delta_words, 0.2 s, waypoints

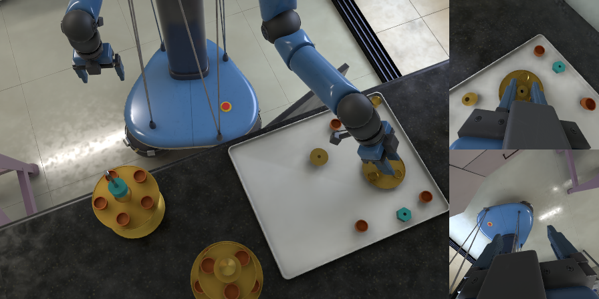R -344 1062 646, 0 100 0, -100 0 -8, 94. L 414 1008 361, 58 76 -28, -43 0 -90, 32. Base. Camera 1062, 0 93 37, 100 0 0

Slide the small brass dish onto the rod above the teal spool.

R right 0 L down 7 B500500500
